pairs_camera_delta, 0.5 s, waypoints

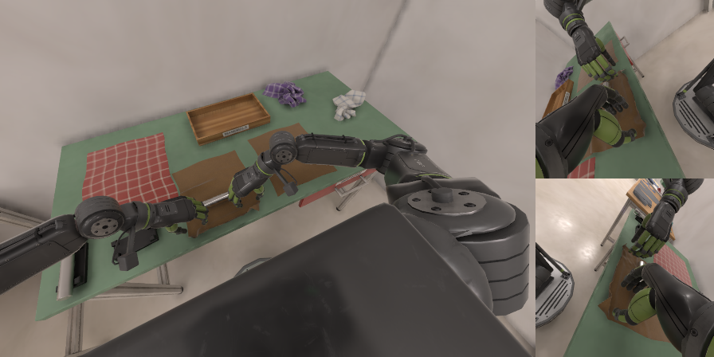R -61 70 575, -2 53 85, -94 28 -20, 45, tips 15 17 125, 21 76 126, 4 77 126, -13 78 122, -28 79 109. L -221 140 532, 3 52 85, -86 45 -25, 44, tips 15 -18 124, 21 -76 125, 4 -76 125, -12 -77 122, -28 -79 109. Base. Head -25 58. Camera 1428, 0 -53 -85

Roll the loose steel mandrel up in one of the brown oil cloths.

R: position x=-15 y=+13 z=+11 rotation rx=+0.0 ry=-0.1 rz=+0.0 grip=-1 thumb thumb_x=+0 thumb_y=+1 thumb_z=+0 index index_x=+0 index_y=+0 index_z=-1 middle middle_x=+0 middle_y=+0 middle_z=-1 ring ring_x=+0 ring_y=+0 ring_z=+0 little little_x=+0 little_y=+0 little_z=+0 | L: position x=+11 y=+6 z=+15 grip=-1 thumb thumb_x=+0 thumb_y=+0 thumb_z=+0 index index_x=+0 index_y=+0 index_z=+0 middle middle_x=+0 middle_y=+1 middle_z=+0 ring ring_x=+0 ring_y=+0 ring_z=+0 little little_x=+0 little_y=+0 little_z=+0 | base forward=+0 left=+0 turn_left=+0.0 | head pan=+0.2 tilt=+0.0
